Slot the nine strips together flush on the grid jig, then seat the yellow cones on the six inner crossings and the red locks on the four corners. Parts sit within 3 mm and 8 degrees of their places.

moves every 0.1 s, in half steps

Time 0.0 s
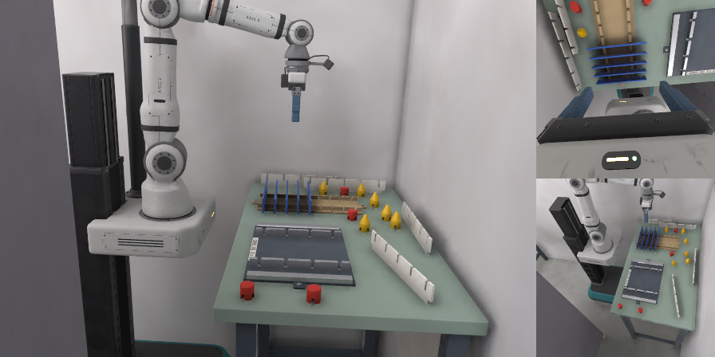C516 R520546577500600500493500400110e429475564

R500500500500500500460
R505504491500502500460
R511510477500502500460
R522520455500508500460
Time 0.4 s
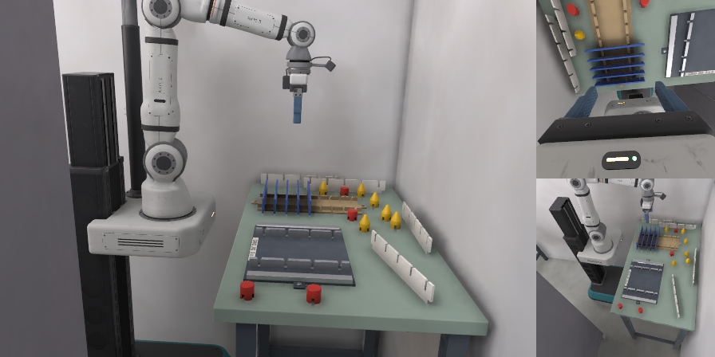C516 R521547573500600500492500400091e430475564

R532530433500518500460
R543540414500530500460
R551546400500540500460
R554550392498544499460
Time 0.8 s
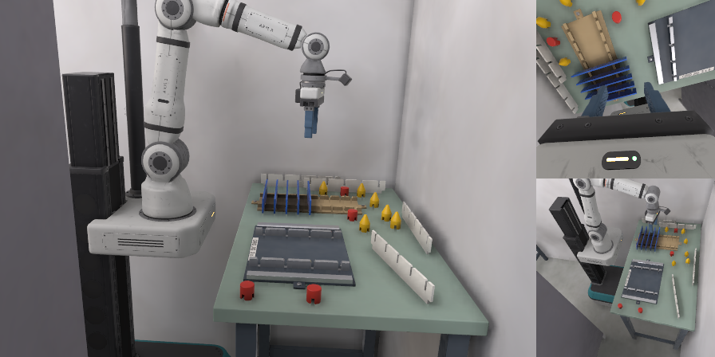C516 R531556555500600501469501405055e440475563

R553552390498546499466
R555550391498548499500
R555550391498548499500
R555550391498548499500
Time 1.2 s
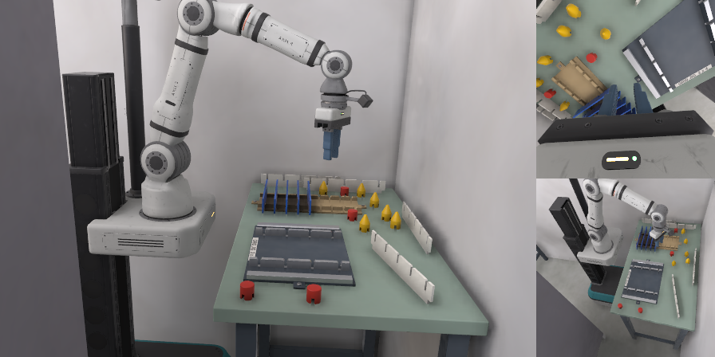C516 R542566532500600501439500421026e455479557

R554550392498546499500
R555550391498546499500
R555552391498548499500
R555552391498548499500
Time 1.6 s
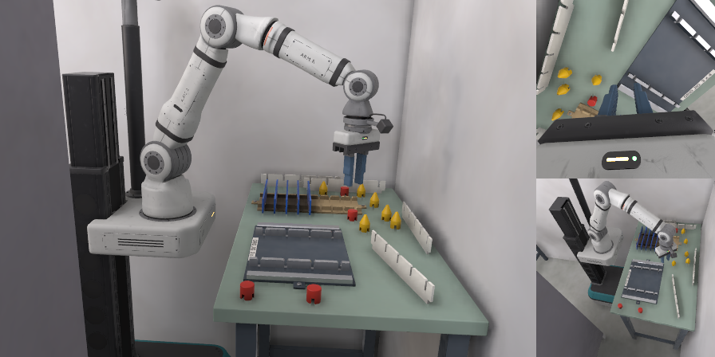C516 R554577510500600500416500446026e472486546

R556550393498548499500
R556550393498546499500
R556552393498542499500
R550556402499534497500
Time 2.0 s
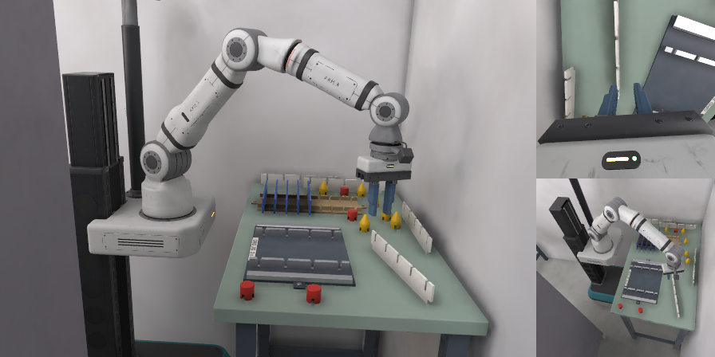C516 R565588488500600500403500474026e486500533

R541558418501522498500
R529552443500510500500
R518542469
R508526491
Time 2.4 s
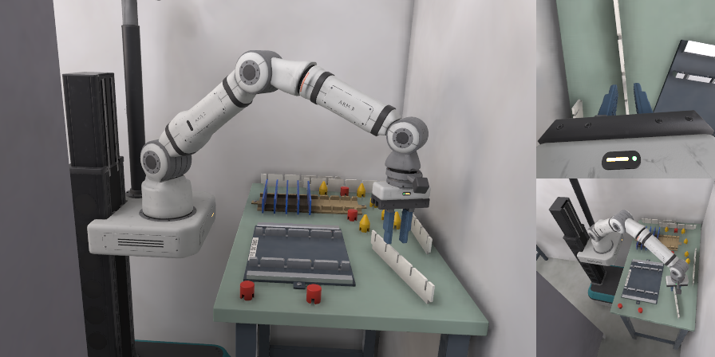C516 R570598477500600501402500481026e495512523

hold
R500500500498500499500
R500498500
hold
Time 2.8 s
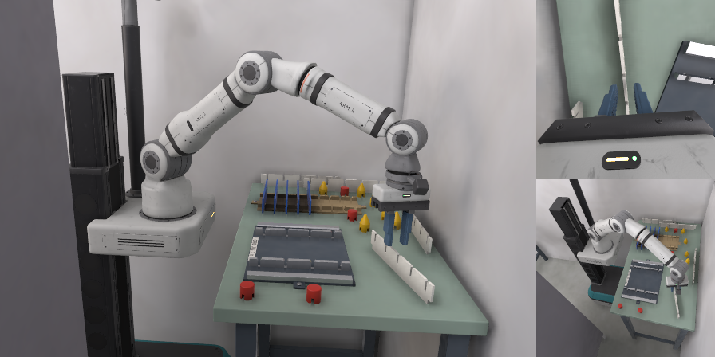C516 R570598477500600500402500481026e495512523

R500514500
R502534501
R503548502
R502548501
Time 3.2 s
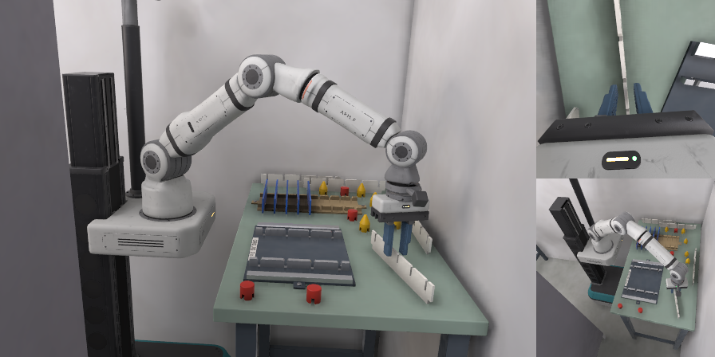C516 R571606477500600500402500481026e496514523

R499534502
R499516502
hold
hold
R500498500500500500474
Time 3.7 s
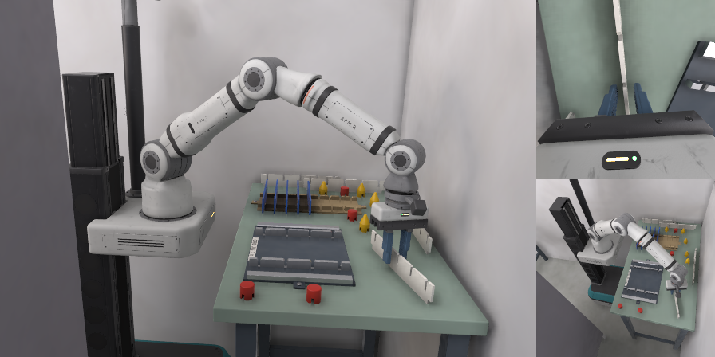C516 R571609477500600500402500481026e497516522

hold
hold
hold
hold
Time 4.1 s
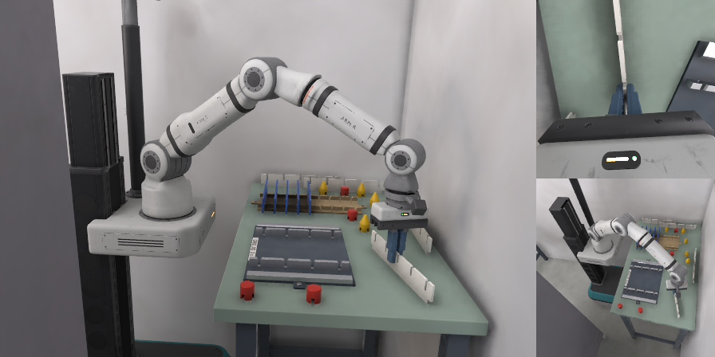C516 R571609477500600500402500481005e497516522

hold
hold
R498488499
R497472501500502500500
R480452507500504500500
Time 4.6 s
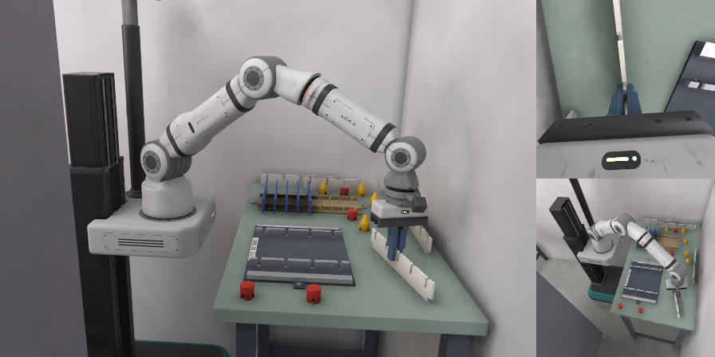C516 R571606477500600500402500481005e497515523

R454440515500506500500
R420442525500508500500
R394456535500510500500
R376472541500512500500
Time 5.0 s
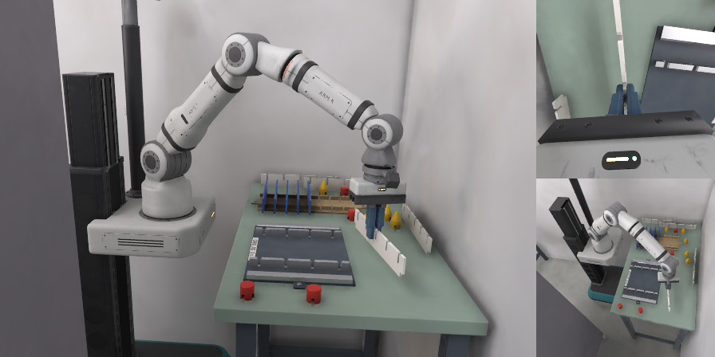C516 R556596482501600500401501487005e484500528

R373482544502514501500
R370492544502514501500
R371498542502514501500
R370500544499514502500
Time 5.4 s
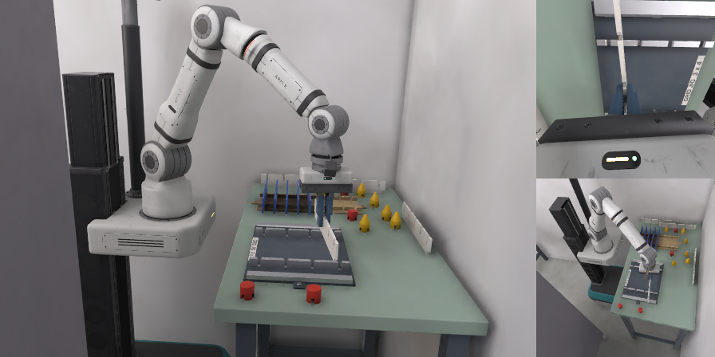C516 R529594491501600500400501497005e465486537

R371500542499514502500
R379506540502512501500
R394516535502508501500
R422526526
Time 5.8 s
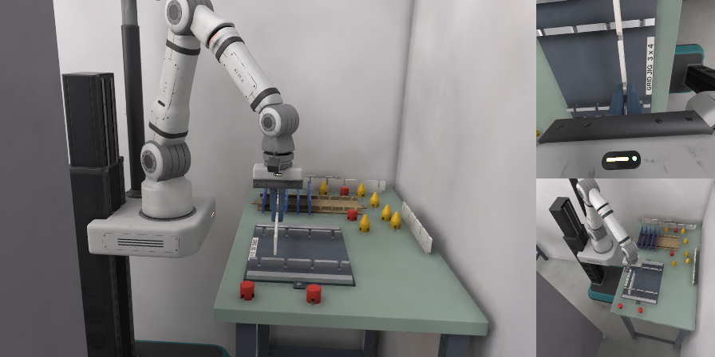C516 R506595499501600500400501505005e449479546

R456530516499502502500
R483524506
R495512501
hold
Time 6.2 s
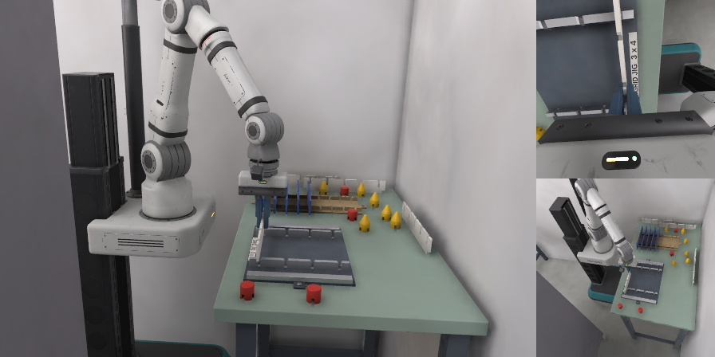C516 R498600501501600500400501506005e448478547

R500498500
hold
hold
R500508500
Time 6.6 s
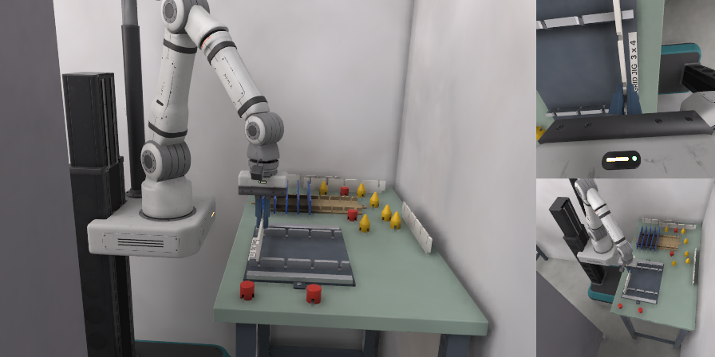C516 R498600501501600499400501506005e448478547

R503516499
R503524499
R500526500
R500526500
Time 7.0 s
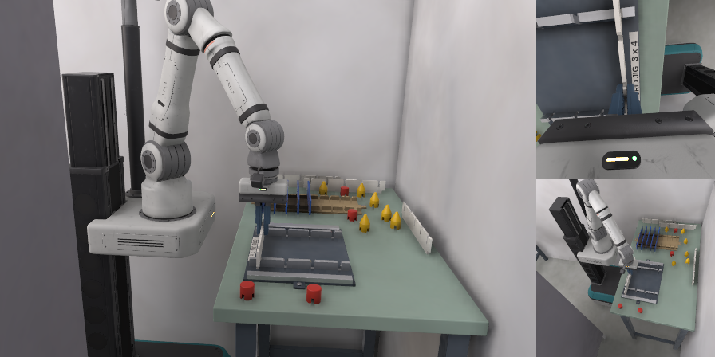C516 R498605501500600500400500506005e450479544

R500526500
R500514500
hold
hold
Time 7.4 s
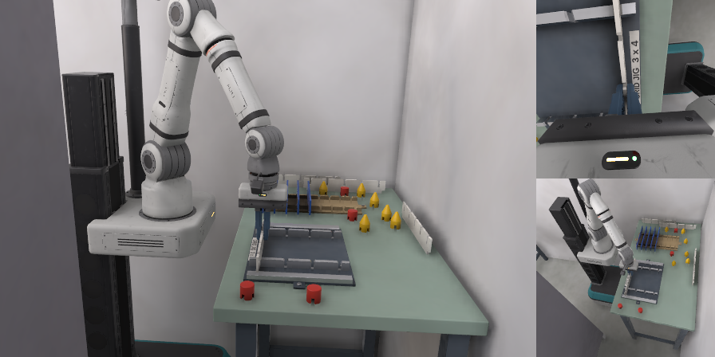C516 R498608502501600501400501506005e452480543

hold
R501504498497500501531
hold
hold
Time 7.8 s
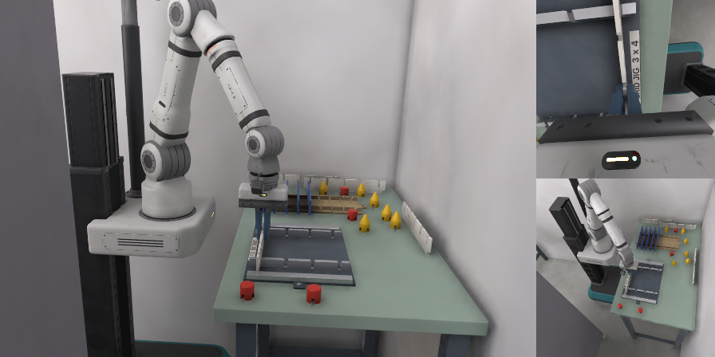C516 R498608501500600501400500506010e452480542

hold
hold
hold
R500498500
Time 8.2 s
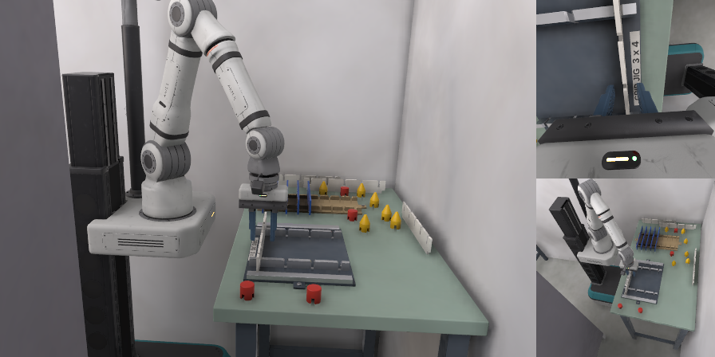C516 R498608501500600500400500506036e453480542

hold
R500496500
R500484500
R502466501501500498500
R511444502
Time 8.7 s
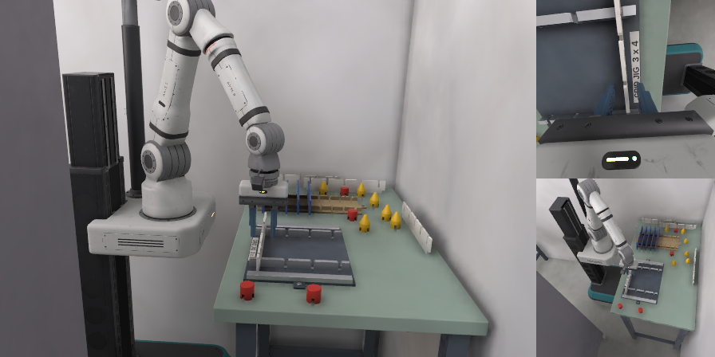C516 R498605501501600500400501506036e450479544

R523432504500500496500
R546446508500500493500
R571468514499500490500
R597488520499500490500
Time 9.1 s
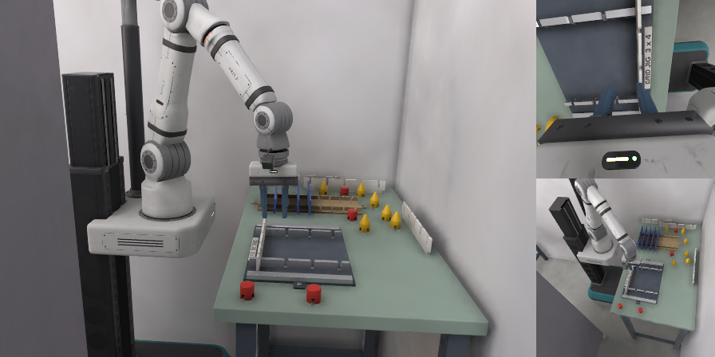C516 R507594503505600499400506506036e448478549

R616496524500500488500
R624500526499500486500
R628500526500500484500
R628498526498500483500
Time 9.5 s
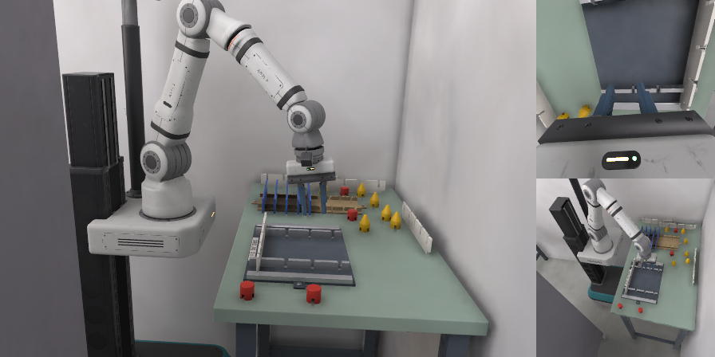C516 R529593508513599499401513506036e459481547

R628500526498500483500
R628500526500500484500
R628500526500500484500
R629498525500500484500
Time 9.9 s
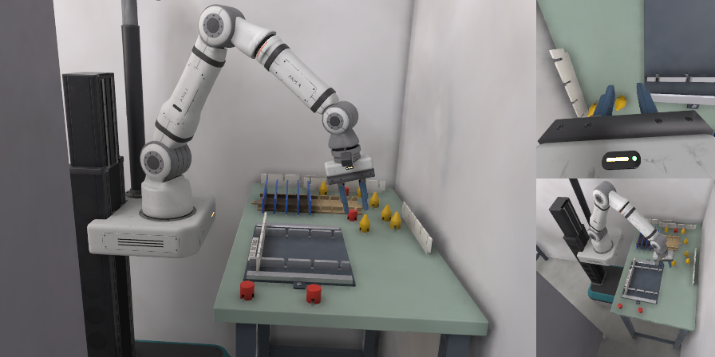C516 R559593514525597498403525506036e472487546

R626498525497500485500
R625498524499500486500
R618500525501500487500
R597510520501500491500
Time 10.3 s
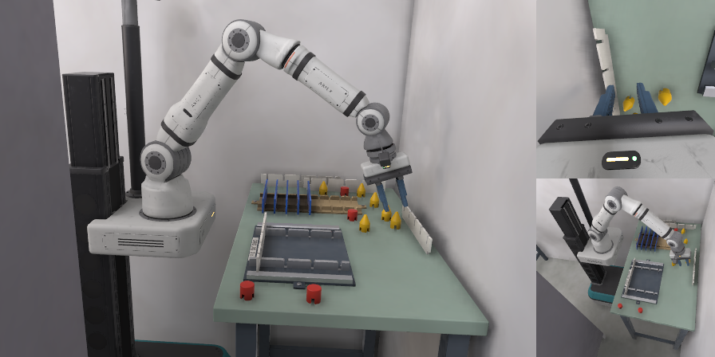C516 R585592520534594498406534506036e486495546

R573520515499500495500
R542528508
R517528503
R503518499501500498500
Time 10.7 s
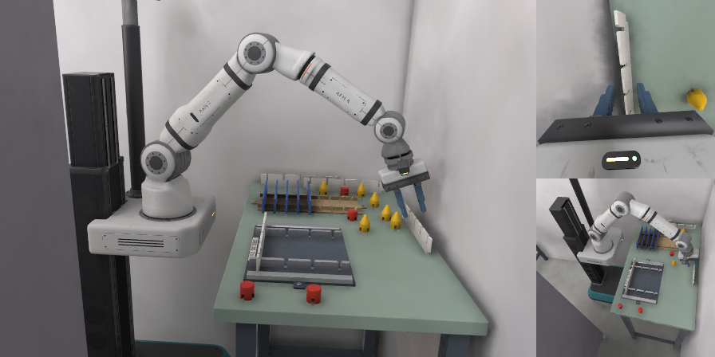C516 R595597522535593498407536506036e494502546

hold
hold
hold
hold
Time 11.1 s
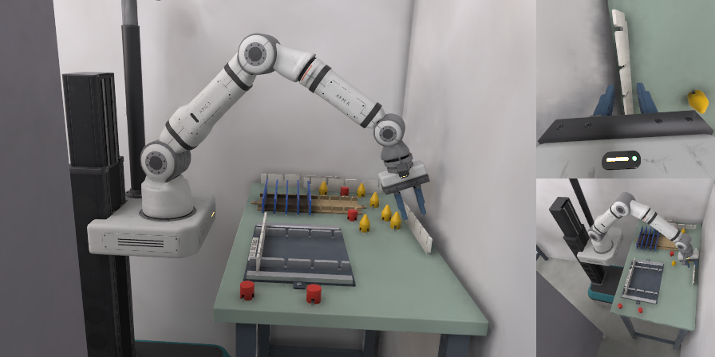C516 R595598522536593498407536506036e494502546

R508520498
R518542497
R523552497
R519544499
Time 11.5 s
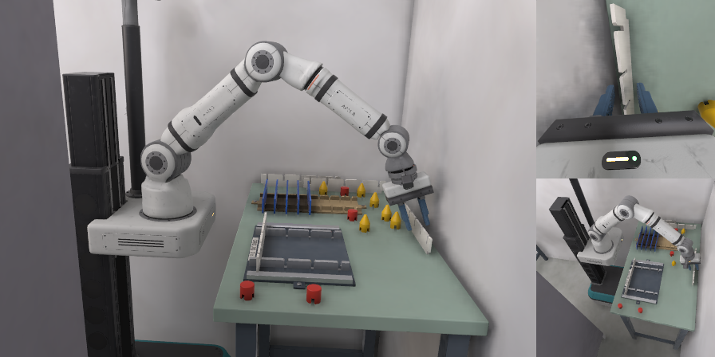C516 R599606522536593498407536506036e499506545

R510526499
hold
R500500500
hold
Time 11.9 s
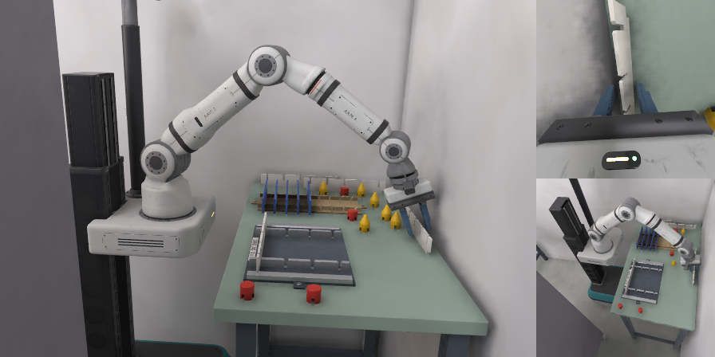C516 R599609522536593498407536506036e501509544

hold
hold
R500498500500500500464
hold
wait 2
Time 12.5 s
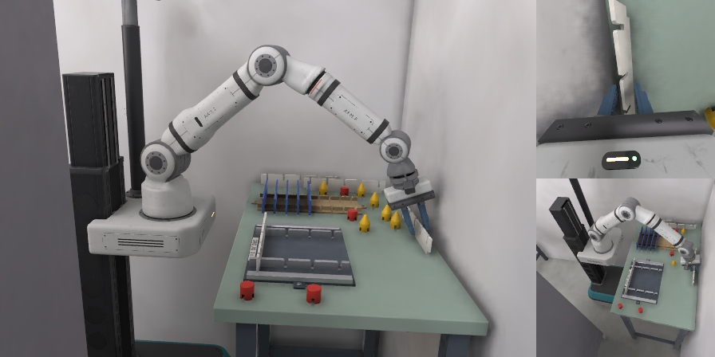C516 R600609522536593498407536506022e501509544

hold
hold
hold
hold
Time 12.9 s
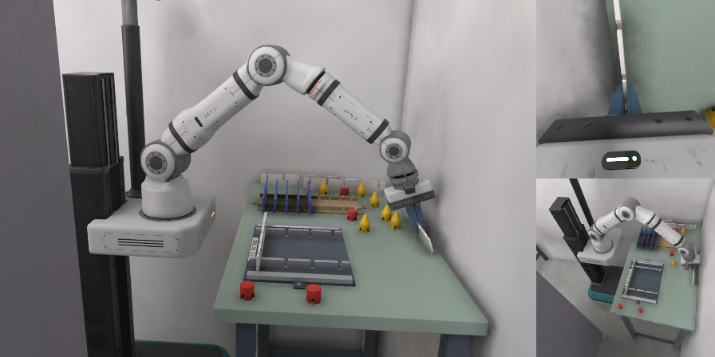C516 R600609522536593498407536506004e501509544

R498492499
R498476499
R489454496
R471436490500500504500
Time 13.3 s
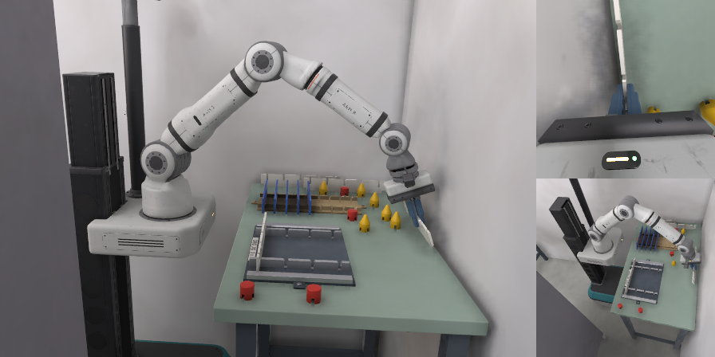C516 R598602521536593498407536506004e499506545

R445430479502500508500
R416438469502500513500
R395452462501500514500
R384466457500500516500
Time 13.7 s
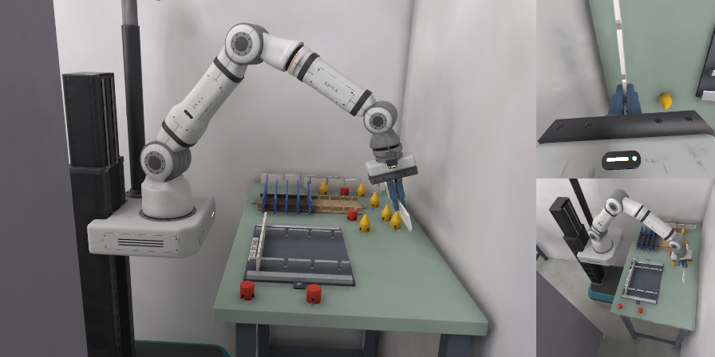C516 R580591514528596499404528506004e487496544

R380480455500500516500
R378490454502500517500
R376494455502500517500
R376498455502500517500
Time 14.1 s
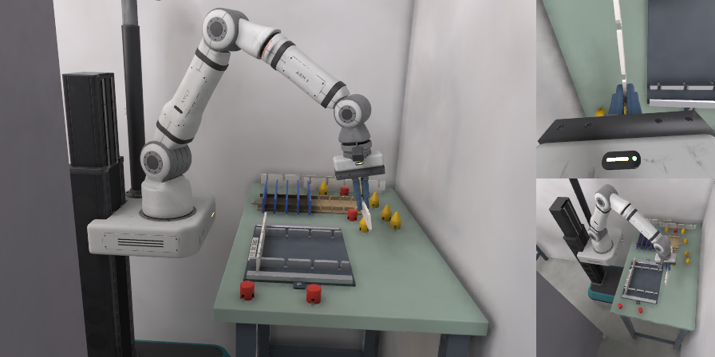C516 R558589506518598499402518506004e473488542

R376500455500500516500
R377502453500500516500
R376508455502500517500
R377516456503500515500
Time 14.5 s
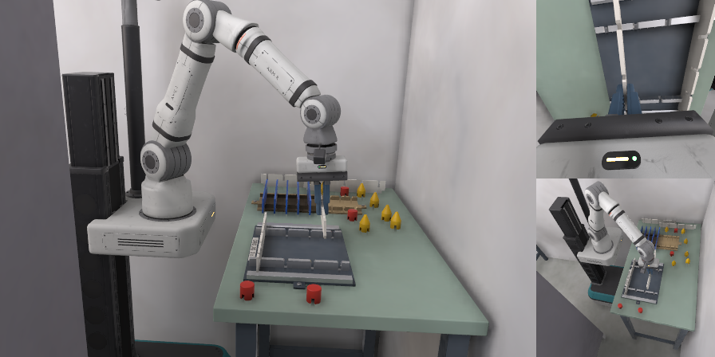C516 R529590495506600500400506506004e462484541

R390528459502498513500
R409538465499500509500
R437544477499500506500
R468542488
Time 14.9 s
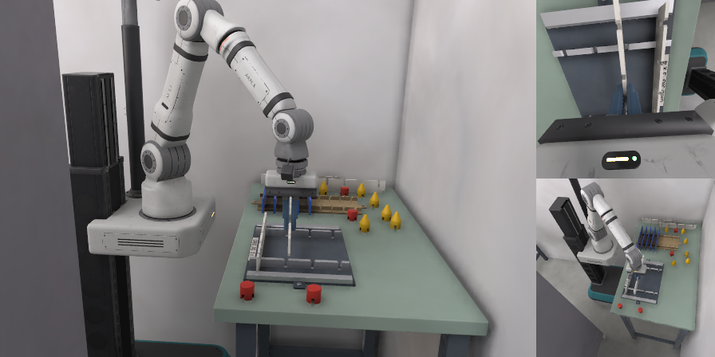C516 R513597489501600500400501506004e457483539

R487528495
R497512498
R500502500
hold
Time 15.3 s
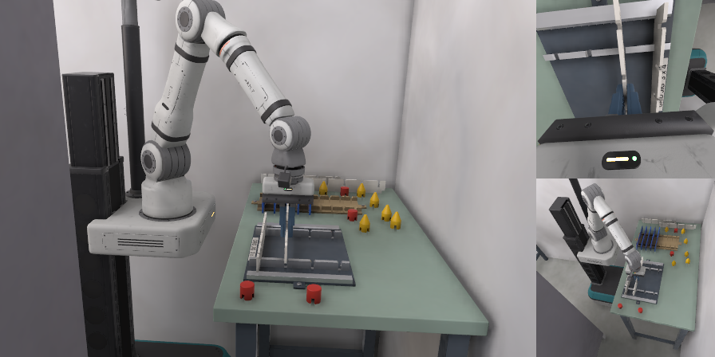C516 R512600489501600500400501506004e458483537

hold
R498506499
R499516497
R499524497
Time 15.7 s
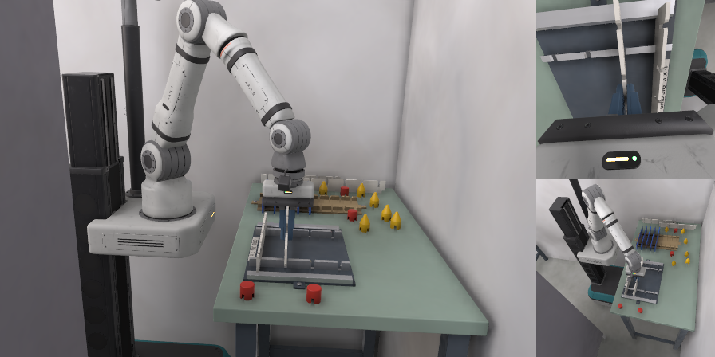C516 R512602488501600500400501506004e459484536

R500526500
R499526502
R500524500
R500516500
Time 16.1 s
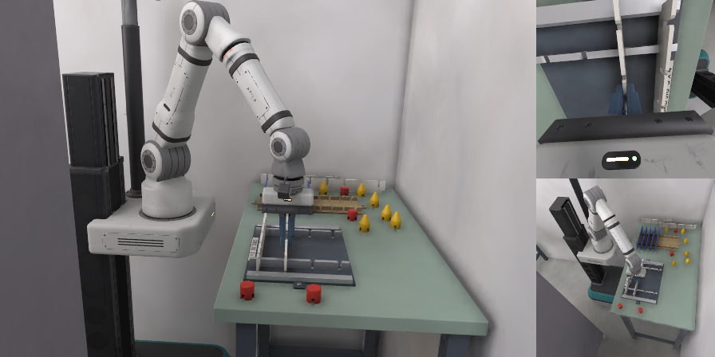C516 R512606489501600499400501506005e461485534

R499514497
hold
hold
R499500497
R499486497
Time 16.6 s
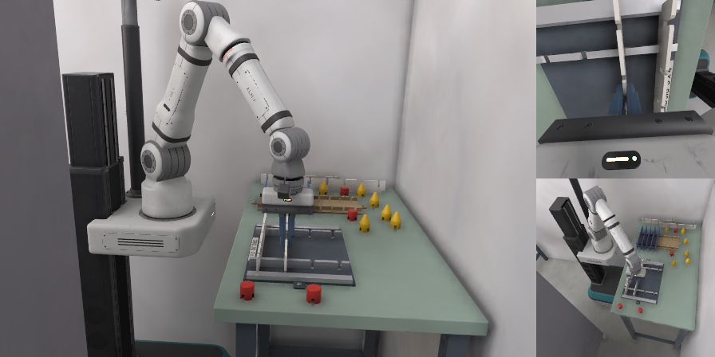C516 R512606489501600500400501506004e461485535

R501470498
R499462502
R499474502498500499500
R499490502
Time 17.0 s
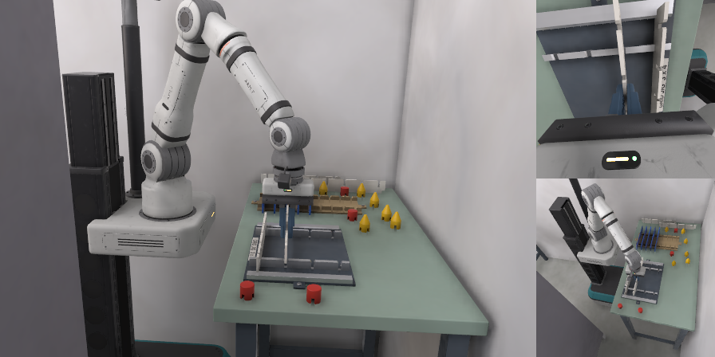C516 R512600489501600499400501506004e458483537

hold
hold
R501508498502500501500
R502518497
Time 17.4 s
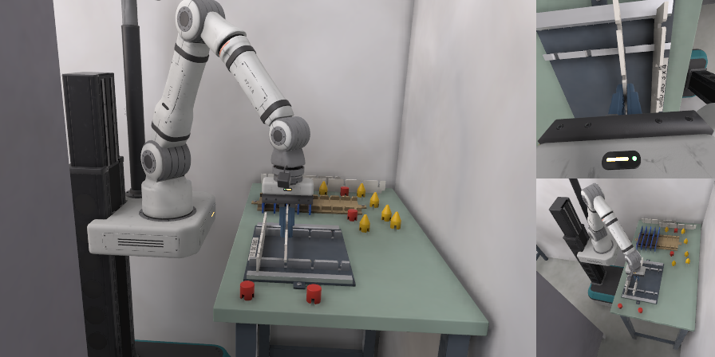C516 R512601489501600499400501506004e458483537

R502524497
R498526499
R497526501
R500526500
